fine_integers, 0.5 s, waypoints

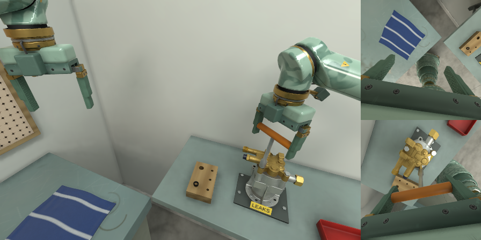R 476 -295 1119, 0 1 -100, -96 -29 0, 104. L 516 221 1239, 0 0 -100, 0 -100 0, 110. Base. Camera 149 -10 1413, 84 -9 -54, -11 -99 0
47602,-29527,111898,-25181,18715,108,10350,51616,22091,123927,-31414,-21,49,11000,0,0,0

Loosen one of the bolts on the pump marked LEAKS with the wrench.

47650,-29567,111943,-31339,2760,-33,9320,51608,22080,123944,-31415,-14,10,11000,36,23,8
